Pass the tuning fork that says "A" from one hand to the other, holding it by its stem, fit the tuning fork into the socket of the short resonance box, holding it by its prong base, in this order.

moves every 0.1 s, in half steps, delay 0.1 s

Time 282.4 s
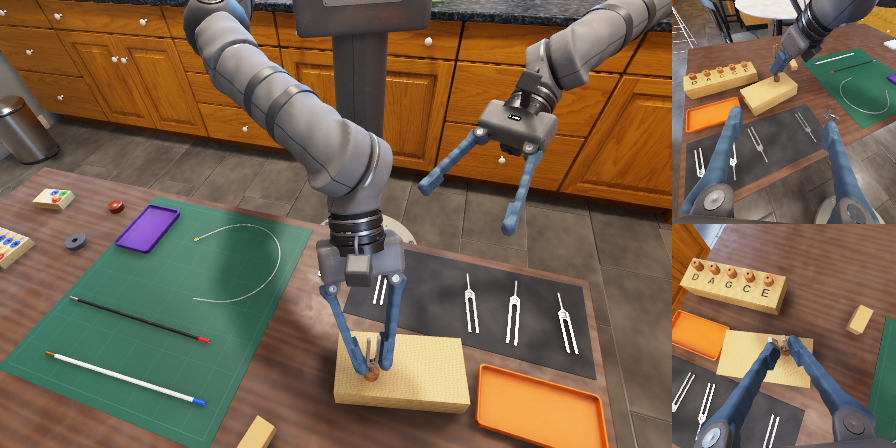C548 R505612291508582443401499484014e452544395 L541593340442554439432510573124e642539430

R500496500
hold
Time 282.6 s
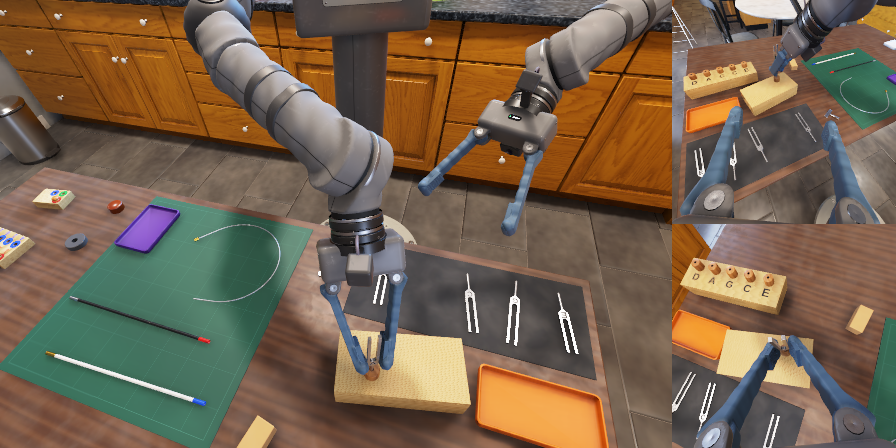C548 R505612291508582444401499484014e452544395 L541593340442554439432510573124e642539430

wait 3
R500502500
R500506500502500501526
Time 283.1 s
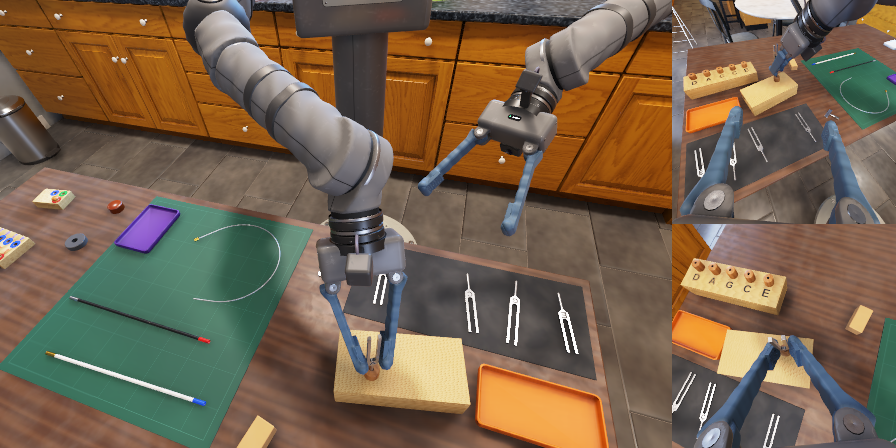C548 R505612291508582444401499484014e452544395 L541593340442554439432510573124e642539430

hold
hold
